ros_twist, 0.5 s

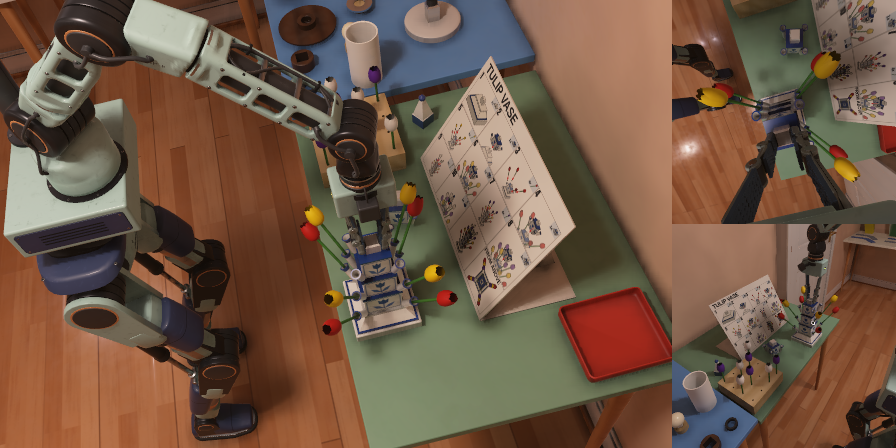R 497 -245 192, 0 0 -100, 100 0 0, 26. Base. Camera 437 -905 1212, 1 57 -82, 97 -20 -13

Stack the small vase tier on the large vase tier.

twist: {linear: {x: 0.000, y: 0.000, z: -0.008}, angular: {x: 0.00, y: 0.00, z: 0.00}}
gripper: {position: 0.041}
cmd_vel: {linear: {x: 0.000, y: 0.000}, angular: {z: 0.000}}
